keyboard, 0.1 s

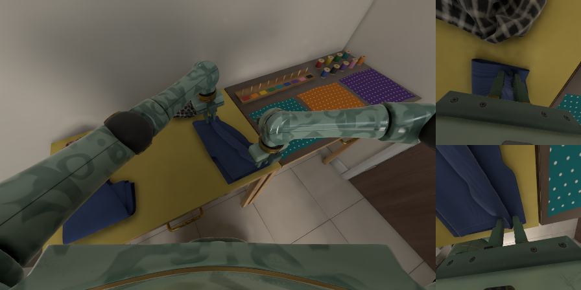R 155 520 254, 4 100 2, 90 -4 44, 20. L -33 518 453, 4 100 2, 90 -4 44, 20. Base. Head 0 58. Camera 1305, 0 85 53, 100 0 0

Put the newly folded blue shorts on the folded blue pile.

R> d1 w1 l1 z10 L> d1 w1 l1 z10
